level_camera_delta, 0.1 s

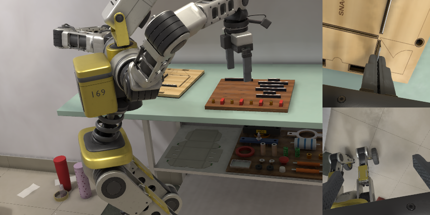R 169 485 1272, 0 100 0, 26 0 -97, 110. L -313 745 2109, 0 100 0, -44 0 -90, 1. Base. Camera 811, -5 41 91, 99 12 0

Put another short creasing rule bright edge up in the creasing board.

R500500500 L495507502500501500499 B500500500
